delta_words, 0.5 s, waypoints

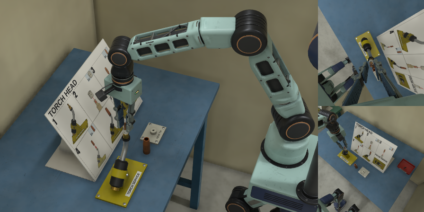R -101 1182 1154, 0 100 -1, -85 0 53, 21. Camera 2217, 0 69 72, 100 0 0

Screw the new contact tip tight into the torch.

R away 1 tipaway 0 close 21
